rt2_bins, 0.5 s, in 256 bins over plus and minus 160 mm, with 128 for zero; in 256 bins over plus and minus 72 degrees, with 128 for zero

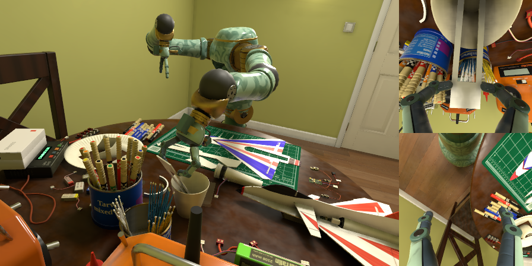R 357 20 178, 0 0 -100, 0 100 0, 83, tips 0 -50 96, 0 49 97. L 493 593 119, 56 23 -80, -40 92 -2, 32, tips 0 23 85, 0 -20 85. Camera 600 950 358, -37 -84 -40, -92 37 8

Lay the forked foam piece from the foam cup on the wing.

0 128 128 128 128 128 128 0 128 128 128 128 128 128 108 105 197 133 134 116 203 128 127 127 128 128 128
